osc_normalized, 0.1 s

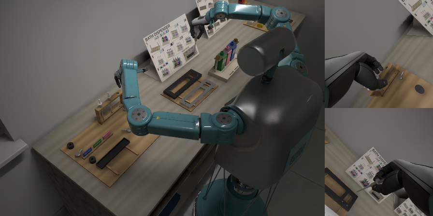R 617 -208 338, 9 -6 -99, 98 20 8, 7, tips 14 35 125, 24 58 125, 6 56 125. L 651 278 223, 0 0 -100, -100 8 0, 29, tips 15 -25 125, 24 -68 125, 6 -69 125. Base. Camera -255 826 1139, 52 -47 -72, -66 -75 1

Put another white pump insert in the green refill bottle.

[0.000, 0.000, 0.000, 0.000, 0.000, 0.000, 1.00, 0.000, 0.000, 0.000, 0.000, 0.000, 0.000, 0.000, 0.000, 0.000, 0.107, 0.087, -0.021, -0.003, 0.004, 0.104, 0.41, 0.000, 0.000, 0.000, 0.000, 0.000, 0.000, 0.000, 0.000, 0.000, 0.000, 0.000, 0.000]
